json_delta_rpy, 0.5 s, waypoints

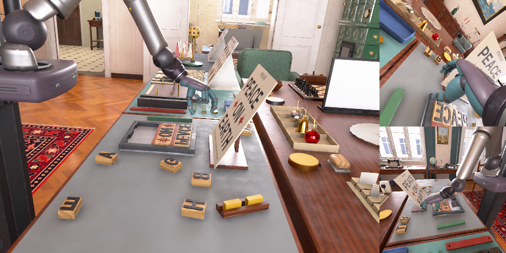R 588 191 78, 20 -17 -97, 98 -6 21, 58, tips 15 10 124, 24 83 125, 7 83 125, -10 41 66, -22 39 59. Base. Camera 580 -901 434, -3 93 -36, 100 5 5

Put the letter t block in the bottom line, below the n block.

{"arm": {"position": {"x": 159.2, "y": 55.3, "z": -8.6}, "rotation": {"roll": 9.3, "pitch": 11.0, "yaw": 3.1}, "thumb": {"thumb_x": 0.1, "thumb_y": -0.2, "thumb_z": 0.0}, "index": {"index_x": 0.0, "index_y": -0.2, "index_z": 0.0}, "middle": {"middle_x": 0.0, "middle_y": 0.2, "middle_z": 0.0}, "little": {"little_x": 0.2, "little_y": 0.0, "little_z": 0.1}}, "base": {"forward": -0.1, "left": -0.1, "turn_left": 0.0}}
